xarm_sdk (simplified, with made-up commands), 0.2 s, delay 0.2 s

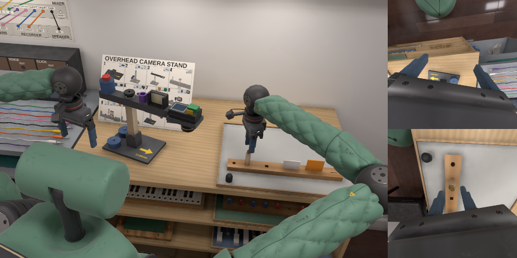R 762 -166 119, 0 0 -100, 82 57 0, 38. L 393 300 237, 0 0 -100, 0 100 0, 110. Base. Camera -276 -446 966, 72 36 -59, 45 -89 2
right.set_servo_cartesian([761.9, -165.8, 119.4, -179.9, -0.1, 125.0])
right.set_gripper_position(297)
left.set_servo_cartesian([393.2, 300.2, 237.0, -180.0, -0.1, 180.0])
left.set_gripper_position(850)
base.move(0.0, 0.0, 0.0)

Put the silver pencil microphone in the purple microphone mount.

right.set_servo_cartesian([761.6, -166.2, 90.7, -180.0, -0.1, 125.1])
left.set_servo_cartesian([393.2, 300.4, 237.0, -180.0, -0.1, 180.0])
